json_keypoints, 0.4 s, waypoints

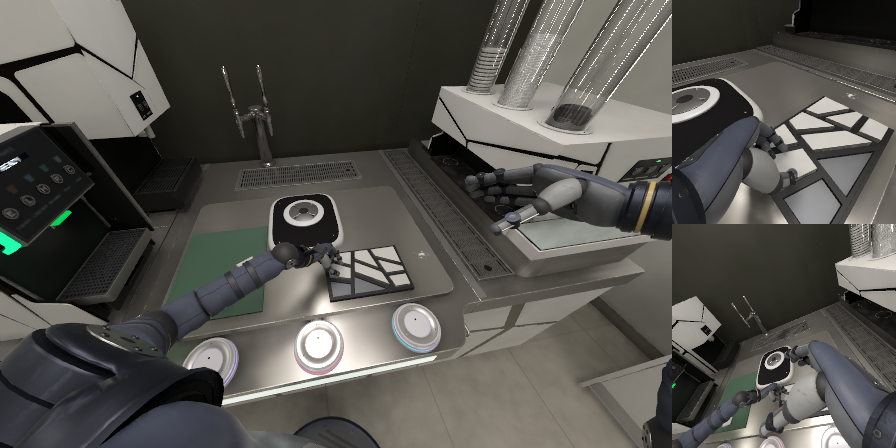R 469 -74 1383, -23 85 -47, 97 25 -2, 96, tips 15 -12 123, 21 106 124, 4 106 125, -13 107 122, -28 104 102. L 542 199 969, 9 -56 -82, -99 -15 -1, 16, tips 15 -26 124, 15 -70 125, 6 -44 74, -10 -40 66, -22 -39 60. Camera 126 32 1596, 67 28 -69, 39 -92 0
{"right": {"points": [495.5, -175.8, 1439.5, 412.3, -87.9, 1383.7, 524.7, -59.2, 1381.9], "thumb": [15.0, -12.0, 123.1], "index": [21.1, 105.6, 124.2], "middle": [3.9, 106.2, 125.3], "ring": [-12.5, 106.7, 121.6], "little": [-28.1, 104.3, 102.2]}, "left": {"points": [531.2, 266.7, 1067.6, 524.3, 196.5, 968.9, 560.0, 202.0, 969.1], "thumb": [15.1, -25.7, 124.2], "index": [15.3, -70.0, 125.2], "middle": [6.3, -43.6, 73.7], "ring": [-10.0, -40.1, 65.8], "little": [-21.5, -39.3, 59.5]}}

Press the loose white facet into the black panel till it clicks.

{"right": {"points": [495.4, -175.8, 1439.5, 412.2, -87.9, 1383.8, 524.6, -59.3, 1381.9]}, "left": {"points": [531.2, 266.8, 1059.1, 526.9, 196.9, 960.4, 557.4, 201.6, 960.6], "thumb": [15.6, -28.6, 124.6], "index": [15.3, -66.0, 125.2], "middle": [5.5, -43.8, 74.5], "ring": [-10.1, -40.1, 65.9], "little": [-21.1, -38.7, 60.0]}}
